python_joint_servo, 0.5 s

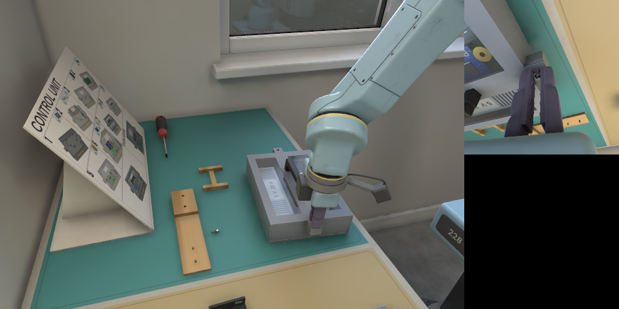R joints 9 32 -6 120 -1 32 -13, 483 -97 68, 1 1 -100, 26 96 1, 7. Torso joints 514. Base. Camera 738 264 495, -21 -80 -57, -97 25 1
arm.servo_j([0.149, 0.563, -0.101, 2.099, -0.012, 0.558, -0.224])
arm.gripper.move(0.007)
torso.move(0.514)
base.move(0.000, 0.000, 0.000)

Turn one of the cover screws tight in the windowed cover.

arm.servo_j([-0.101, 0.609, -0.431, 2.086, 0.321, 0.638, 0.594])
arm.gripper.move(0.000)
